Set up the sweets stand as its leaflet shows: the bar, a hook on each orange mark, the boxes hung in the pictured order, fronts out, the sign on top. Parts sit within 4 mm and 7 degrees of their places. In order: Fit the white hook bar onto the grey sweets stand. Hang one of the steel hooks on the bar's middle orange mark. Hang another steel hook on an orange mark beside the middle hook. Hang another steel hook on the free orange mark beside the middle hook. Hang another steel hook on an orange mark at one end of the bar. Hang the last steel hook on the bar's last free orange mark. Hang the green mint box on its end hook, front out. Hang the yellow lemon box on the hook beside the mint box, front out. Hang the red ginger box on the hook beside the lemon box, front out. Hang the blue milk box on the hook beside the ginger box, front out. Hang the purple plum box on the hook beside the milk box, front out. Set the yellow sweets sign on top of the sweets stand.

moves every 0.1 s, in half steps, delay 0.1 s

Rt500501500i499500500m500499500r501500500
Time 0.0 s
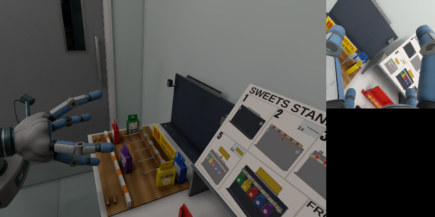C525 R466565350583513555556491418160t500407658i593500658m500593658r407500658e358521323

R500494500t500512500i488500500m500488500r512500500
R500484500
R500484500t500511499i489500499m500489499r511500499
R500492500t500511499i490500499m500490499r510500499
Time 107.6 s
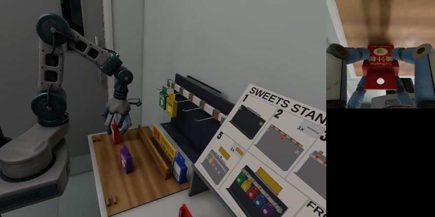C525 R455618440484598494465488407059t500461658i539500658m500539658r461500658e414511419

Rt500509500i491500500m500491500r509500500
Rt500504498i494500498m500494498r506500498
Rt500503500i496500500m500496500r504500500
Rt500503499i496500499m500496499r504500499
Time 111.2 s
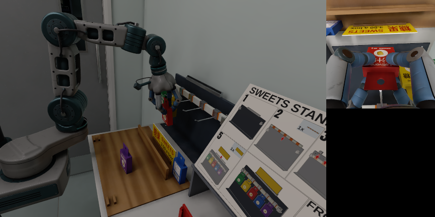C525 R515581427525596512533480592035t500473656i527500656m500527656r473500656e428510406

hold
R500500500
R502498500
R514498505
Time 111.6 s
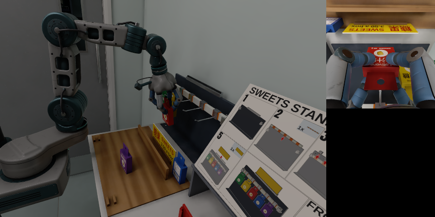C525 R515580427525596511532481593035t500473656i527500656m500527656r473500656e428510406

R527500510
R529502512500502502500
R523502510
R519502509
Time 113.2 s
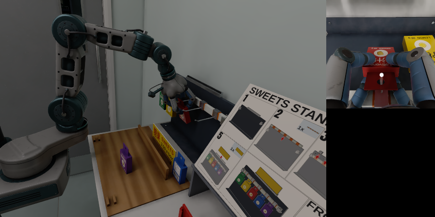C525 R532583434544588520527466590035t500473656i527500656m500527656r473500656e435511407

Rr509500497
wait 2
Rt500505498i493500497m500493497r507500497
Rt500502499i498500499m500498499r502500499
Rt500499500i501500500m500501500r499500500
Rt500497500i503500500m500503500r497500500
hold
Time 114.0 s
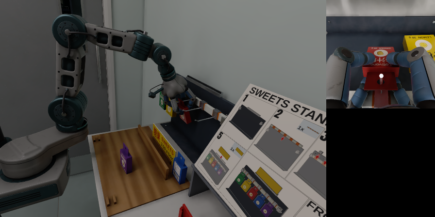C525 R532583434544588519527466590039t500471657i529500657m500529657r471500657e435511407

hold
Rt500494500i506500500m500506500r494500500
Rt500493501i506500501m500506501r494500501
Ri506500501m500505501r495500501
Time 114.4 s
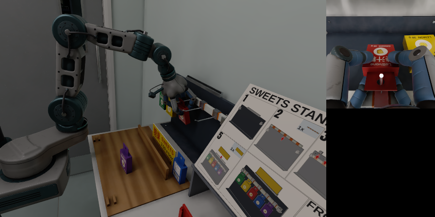C525 R532583434544588519527466590050t500465657i534500657m500534657r466500657e435511407

Rm500503501r497500501
Rt500499500m500502500
Rt500499500
Ri501500500r499500500
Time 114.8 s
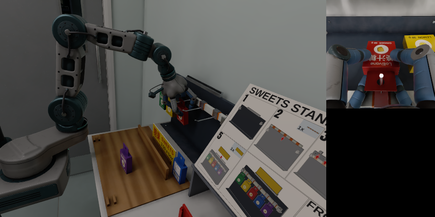C525 R532583434544588519527466590056t500463657i537500657m500537657r463500658e435511407

hold
hold
R496500498t500498500i502500500m500502500r498500500
R492500497
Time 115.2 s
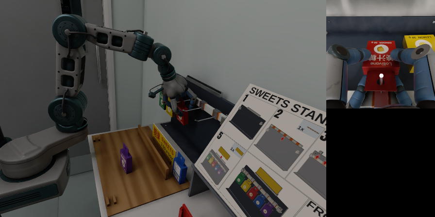C525 R532583434544588519527466590057t500462657i538500657m500538657r462500658e434511407

R490498495
R492496495
R492494495
R492490497
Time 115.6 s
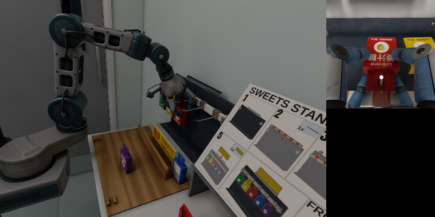C525 R530582433544588520527466590060t500460657i540500657m500539657r461500658e432510407

R492482497
R494474496
R496464496
R498458498
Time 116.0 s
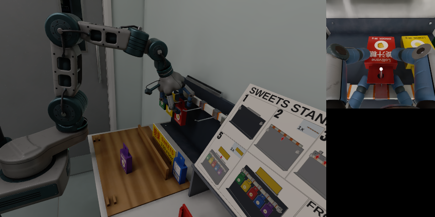C525 R528577432544588519527466590060t500460657i540500657m500539657r461500658e430510406

R498456500
R498460500
R500476500
hold
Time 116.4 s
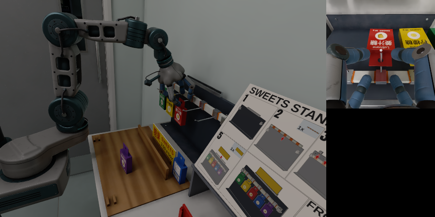C525 R528569432544588519527466590060t500460657i540500657m500539657r461500658e429510406

hold
hold
R483500485t500501500i499500500m500499500r502500500
R464502471t500504499i494500498m500494498r507500498
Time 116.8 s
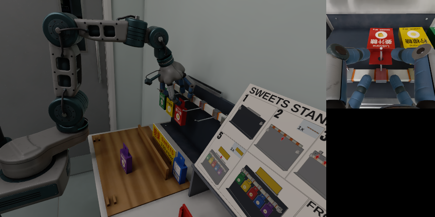C525 R527569431544588519527467590060t500461657i540500657m500539657r461500658e428510405

R448504454t500501500i499500500m500499500r501500500
R443508440e444502498
R448518428500498502500e454506501
R458528421500498504500e472506502
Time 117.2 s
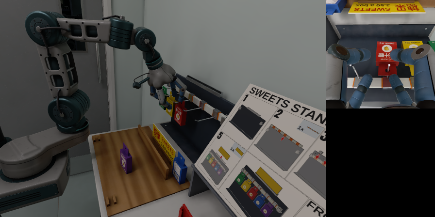C525 R516571419544587520526466590057t500462657i538500657m500538657r463500657e416510405

R477538413500500506500r499500500
R495544412498500506500
R512550417496500506500
R524554422497500508500
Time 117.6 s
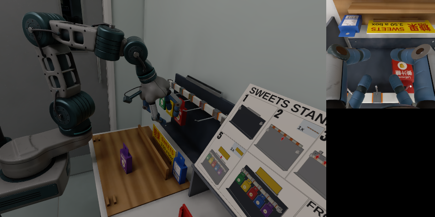C525 R514580401541589519527468591057t500462657i538500657m500538657r462500658e419511403

R533558425497500508500
R539558433495500508500
R540558447495502510500
R541556459495502510500
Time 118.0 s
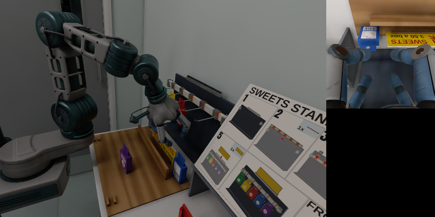C525 R521593387535592517529472591057t500462657i538500657m500538657r462500658e434510395

R536544473495502508500
R529530484494500506500
R516516495496500504500
hold
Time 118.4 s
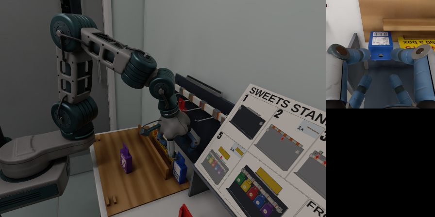C525 R527600383529595514531476592057t500462657i538500657m500538657r462500658e445511391

hold
hold
hold
R504520502496500506500
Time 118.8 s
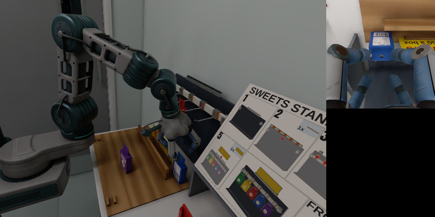C525 R527600383529595514531477592057t500462657i538500657m500538657r462500658e444511391

R508538505493500513500
R513548507491500517500
R510548505491500517500
R508542503491500515500
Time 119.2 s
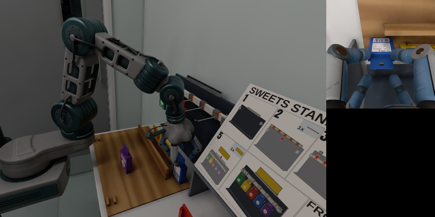C525 R529609384518598509533485593057t500462657i538500657m500538657r462500658e454513390

R506536504491502515500
R504532504491502515500
R504528502493500513500
R502516500497500508500
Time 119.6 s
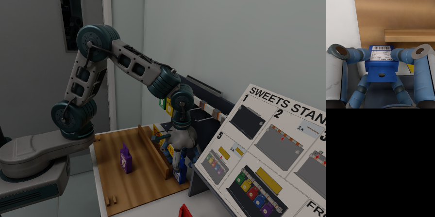C525 R530617384508600503535494594057t500462657i538500657m500538657r462500658e462517391

R500506500
hold
Rt500506500i494500500m500495500r506500500
Rt500501500i498500500m500499500r502500500
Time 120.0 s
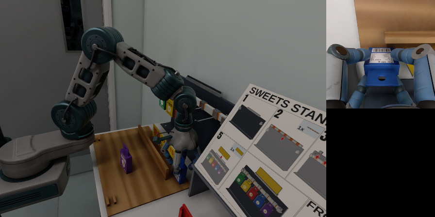C525 R530617384506600503535495593055t500463657i537500657m500537657r463500658e463517391

Rt500504499i493500498m500493498r507500498
Rt500505500i495500500m500496500r505500500
Rt500504500
Rt500504501i497500501m500498501r503500501
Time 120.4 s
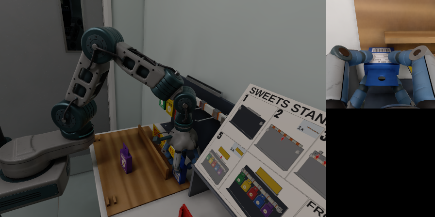C525 R530617384506600503535495593044t500469657i531500657m500532657r469500657e463517391

Rt500504500i497500500m500496500r504500500
Ri497500500m500496500r503500500
Rt500502499i496500499m500497499r504500499
Rt500504498i492500497m500493497r509500496
Rt500507497i488500495m500490496r512500495
hold
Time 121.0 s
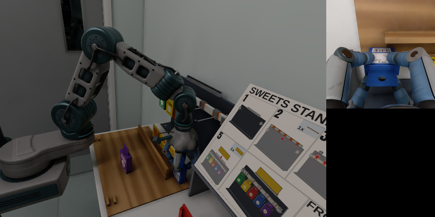C525 R530617384506600503535495593037t500472657i528500657m500528657r472500657e463517391

Ri490500496r510500496
Rt500505498i491500496
hold
R500496500500500498500
R496484498503500492500
R492468497507500485500
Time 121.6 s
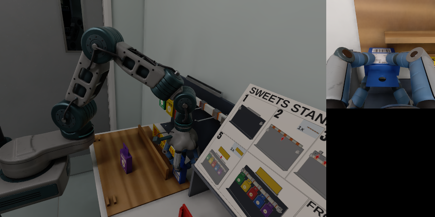C525 R530617384508600503535494593036t500473656i527500656m500528656r473500657e461516391

R485456493509500481500
R481450491510502479500
R475444492514516479500
R471440492519532483500
